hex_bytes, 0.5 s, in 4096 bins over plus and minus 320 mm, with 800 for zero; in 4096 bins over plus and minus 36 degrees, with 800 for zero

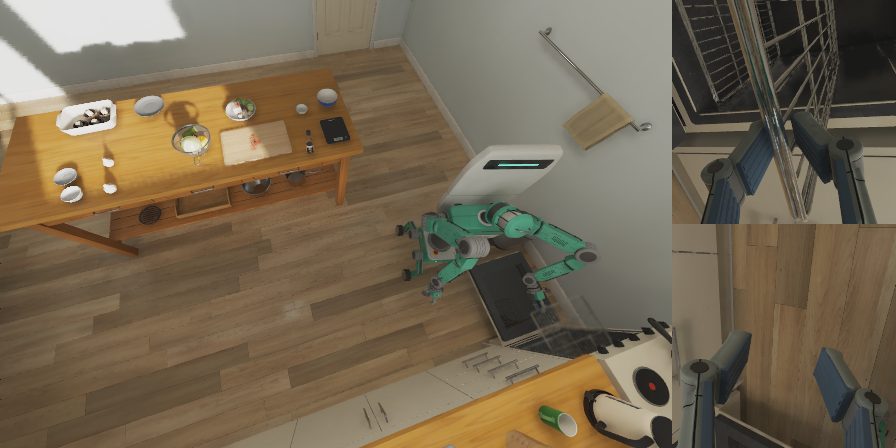R 666 1500 86, 5 89 -45, -11 45 89, 46. L 1447 1569 20, 28 29 -92, 8 -96 -27, 13. Base. Camera 2128, 4 93 37, 100 -4 0

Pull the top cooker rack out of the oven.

8008008008008008009978028017FF7F48037FF9B3800800800
